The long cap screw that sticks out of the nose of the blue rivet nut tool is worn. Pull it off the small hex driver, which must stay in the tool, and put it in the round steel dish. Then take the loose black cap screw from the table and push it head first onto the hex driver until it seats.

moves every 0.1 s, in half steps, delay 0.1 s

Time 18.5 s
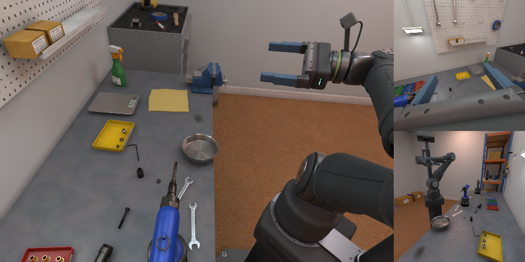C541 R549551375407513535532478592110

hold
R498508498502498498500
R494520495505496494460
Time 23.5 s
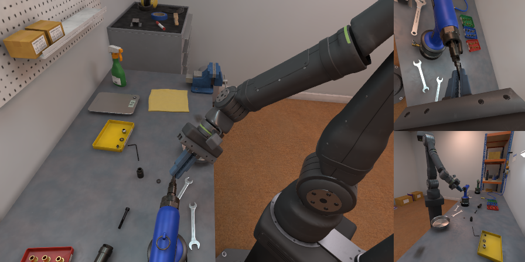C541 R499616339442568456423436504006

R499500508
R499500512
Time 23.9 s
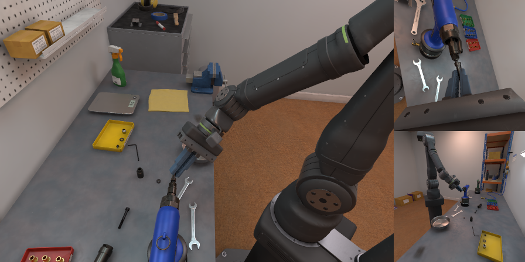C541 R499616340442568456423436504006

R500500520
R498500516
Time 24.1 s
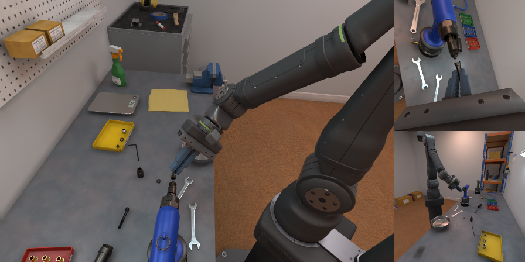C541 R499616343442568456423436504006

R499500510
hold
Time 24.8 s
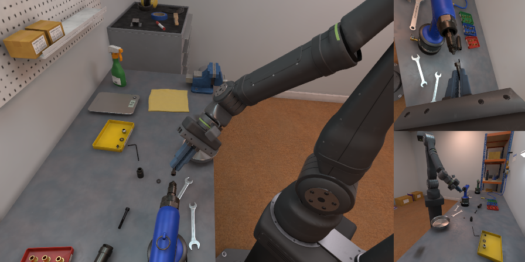C541 R498616345442569456423436502006

R511518527534476500500
R516524538550462500500
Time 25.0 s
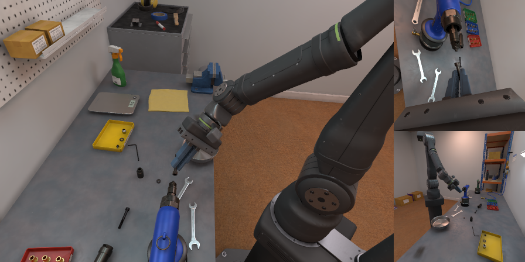C541 R499617347444572459423436492006

R517528548559454499500
R518530554563448497500
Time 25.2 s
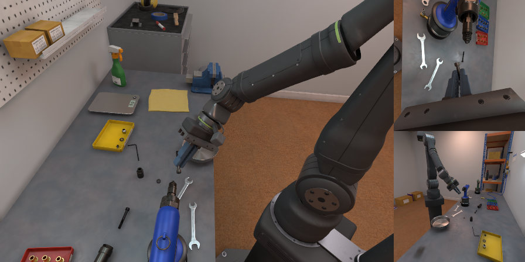C541 R501620351450580466426440468006

R520530559563444495500
R521530561561440493500
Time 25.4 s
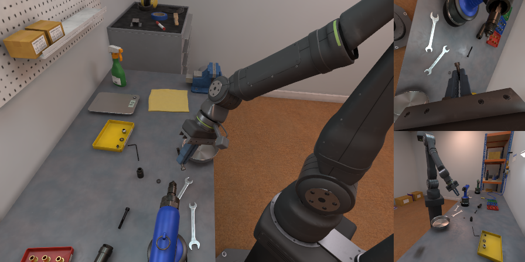C541 R503623357457587476435452441006

R521530561557436490500
R523528563556432488500
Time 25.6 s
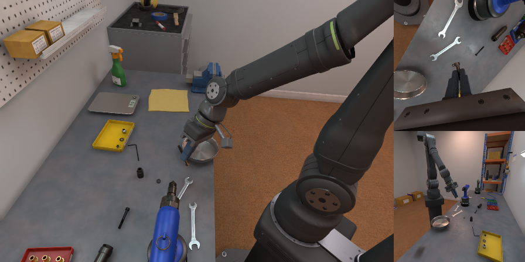C541 R505627364464592486450469419006

R523526563554432488500
R523526565552430486500
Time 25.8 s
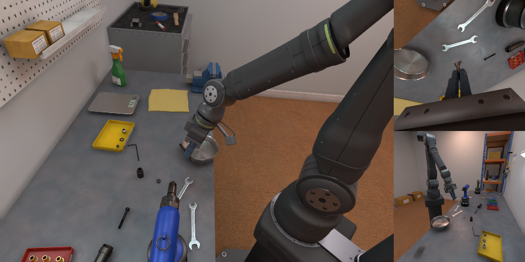C541 R508629371470595496471488405006

R523528565548428481500
R521528565545428477500
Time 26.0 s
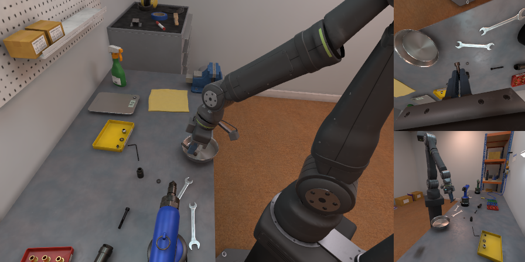C541 R510632378475597507498507400006

R521528563543428475500
R523526563542426470500
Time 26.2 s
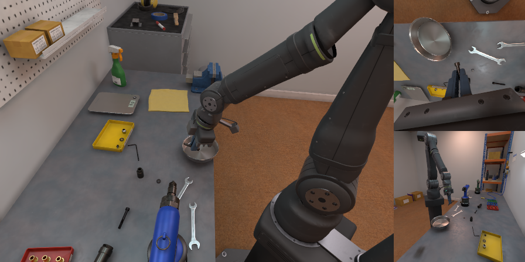C541 R512635384480597517525521406006

R525524563538424468500
R523524563534426466500
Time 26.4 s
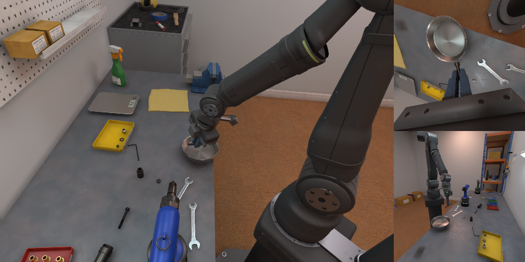C541 R515638391485595526553530421006

R523530563531426461500
R523534563529426459500
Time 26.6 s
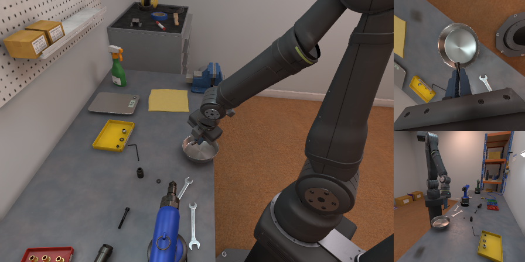C541 R517641398489594533576530442006

R523546563525428457500
R520558557521436460500
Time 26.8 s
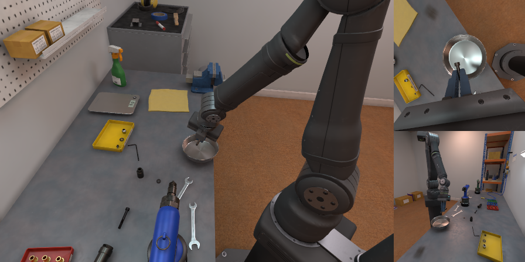C541 R520645405493591540593521468007

R515574546514448465500
R511576529509464477500
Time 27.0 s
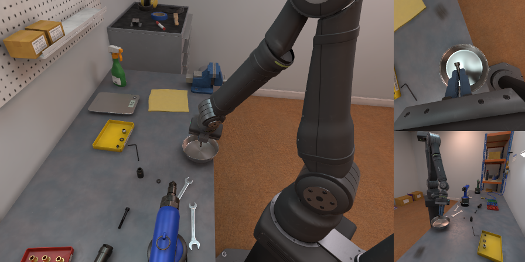C541 R521652411496589545599508492007

R506568515505480489500
R504552502
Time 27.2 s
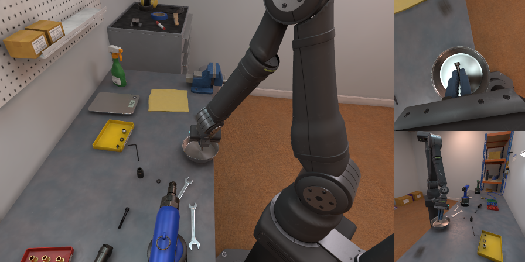C541 R522660413498588547600501503007

R502530498
R500516500500500500522
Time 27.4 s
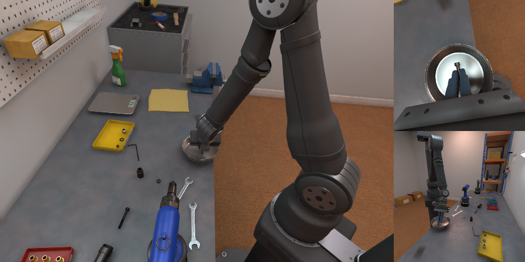C541 R522665413498588547600500505007

R500506500
hold
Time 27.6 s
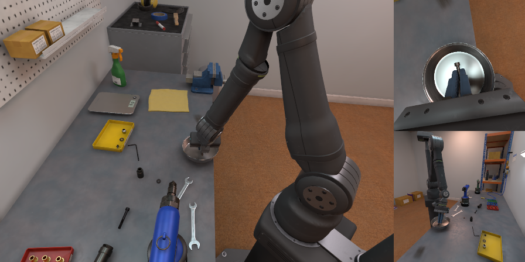C541 R522666413497588547600500505007

hold
hold
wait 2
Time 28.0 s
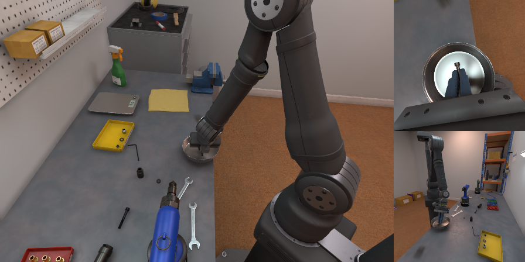C541 R522666413497588547600500505007

hold
hold
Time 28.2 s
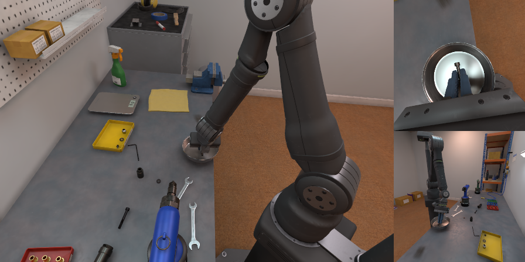C541 R522666413498588547600500505017

hold
hold
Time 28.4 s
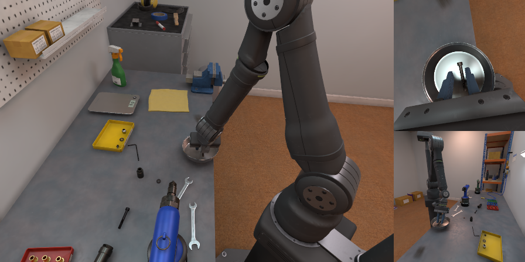C541 R522666413498588547600500505029

hold
hold
